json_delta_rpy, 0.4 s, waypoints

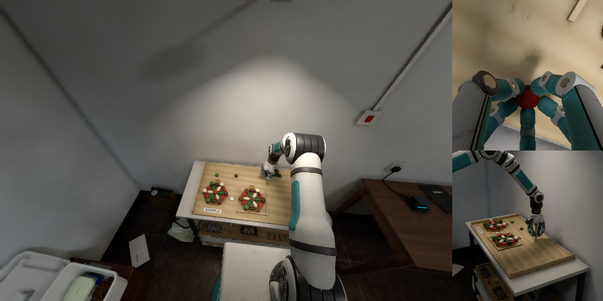R 677 -32 76, 1 -1 -100, 47 88 0, 22, tips 0 -19 146, 18 -6 146, 11 15 145, -11 16 145, -18 -6 145. Base. Camera 25 195 954, 70 7 -71, 10 -99 0

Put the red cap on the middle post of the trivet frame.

{"arm": {"position": {"x": -133.5, "y": 83.3, "z": 4.3}, "rotation": {"roll": 0.1, "pitch": 0.4, "yaw": -2.0}, "grip": 0.05, "thumb": {"thumb_x": 0.0, "thumb_y": 4.8, "thumb_z": -2.3}, "index": {"index_x": -7.4, "index_y": 2.3, "index_z": -3.5}, "middle": {"middle_x": -4.3, "middle_y": -5.6, "middle_z": -3.2}, "ring": {"ring_x": 4.5, "ring_y": -6.1, "ring_z": -3.4}, "little": {"little_x": 6.2, "little_y": 2.1, "little_z": -2.6}}}
